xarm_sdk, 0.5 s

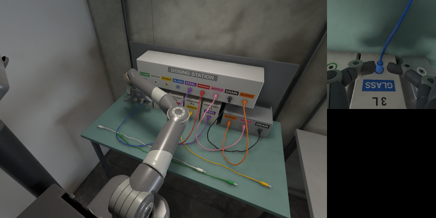R 683 424 900, 35 12 -93, -19 98 5, 20, tips 0 -23 158, 30 124 157, 0 21 160, -30 122 159. Base. Camera -73 -213 1648, 65 40 -65, 50 -86 -2
arm.set_servo_cartesian([682.7, 423.7, 899.9, 176.7, 21.7, -170.3])
arm.set_gripper_position(112)
arm.move_thumb(0.0, -22.7, 157.5)
arm.move_index(30.3, 124.5, 157.2)
arm.move_middle(0.0, 20.8, 160.1)
arm.move_ring(-30.3, 122.3, 159.2)
base.move(0.0, 0.0, 0.0)

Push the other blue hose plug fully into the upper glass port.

arm.set_servo_cartesian([619.8, 344.8, 923.0, 176.9, 21.6, -186.0])
arm.set_gripper_position(113)
arm.move_thumb(0.0, -22.8, 157.6)
arm.move_index(30.3, 124.4, 157.3)
arm.move_middle(0.0, 20.6, 159.8)
arm.move_ring(-30.3, 125.5, 156.1)
